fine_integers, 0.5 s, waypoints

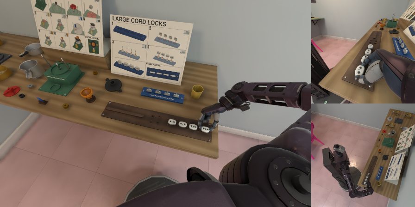R 263 -322 26, -51 39 -77, 60 80 0, 18, tips 13 18 105, 13 61 106, 5 37 56, -8 34 50, -18 33 45. Base. Head -22 54. Camera 117 -31 550, 54 -22 -81, -38 -93 0
26344,-32161,2625,-7824,-23380,-2842,1833,1261,1799,10450,1305,6072,10557,550,3712,5555,-795,3358,5001,-1755,3270,4513,0,0,0,-3887,9506

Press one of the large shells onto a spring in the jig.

28220,-31026,4553,-8632,-25900,-1962,373,1262,2302,10345,1308,5528,10453,550,3712,5573,-893,3483,4992,-1774,3356,4496,-1,1,0,-3880,9505
